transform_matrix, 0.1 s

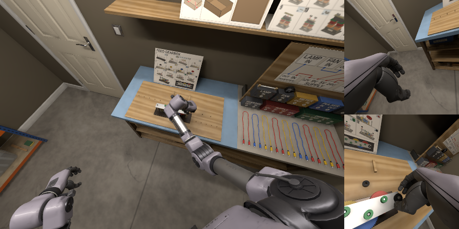R 533 -343 133, 0 1 -100, -1 -100 -1, 28, tips 15 25 125, 22 69 125, 5 68 125, -12 42 58, -28 39 53. L 441 389 206, 0 0 -100, -100 0 0, 44, tips 15 -18 124, 23 -76 126, 5 -76 125, -13 -76 122, -34 -77 109. Base. Head -29 62. Camera 216 -32 871, 41 -23 -88, -49 -87 0
right matrix: 1.000 -0.011 -0.005 0.533 -0.010 -1.000 0.012 -0.343 -0.005 -0.012 -1.000 0.133; gripper: 0.028; thumb: 0.015 0.025 0.125; index: 0.022 0.069 0.125; middle: 0.005 0.068 0.125; ring: -0.012 0.042 0.058; little: -0.028 0.039 0.053
left matrix: 0.000 -1.000 -0.001 0.441 -1.000 0.000 0.002 0.389 -0.002 0.001 -1.000 0.206; gripper: 0.044; thumb: 0.015 -0.018 0.124; index: 0.023 -0.076 0.126; middle: 0.005 -0.076 0.125; ring: -0.013 -0.076 0.122; little: -0.034 -0.077 0.109
base: 0.000 0.000 0.000
head: -0.512 1.081

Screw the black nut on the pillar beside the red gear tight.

right matrix: 0.880 0.475 -0.001 0.532 0.475 -0.880 0.006 -0.343 0.002 -0.005 -1.000 0.133; gripper: 0.032; thumb: 0.015 0.023 0.125; index: 0.022 0.069 0.126; middle: 0.005 0.070 0.125; ring: -0.012 0.040 0.064; little: -0.027 0.038 0.058
left matrix: 0.000 -1.000 0.000 0.441 -1.000 0.000 0.003 0.389 -0.003 0.000 -1.000 0.206; thumb: 0.014 -0.017 0.124; index: 0.024 -0.076 0.126; ring: -0.014 -0.076 0.122; little: -0.035 -0.077 0.109
head: -0.510 1.079
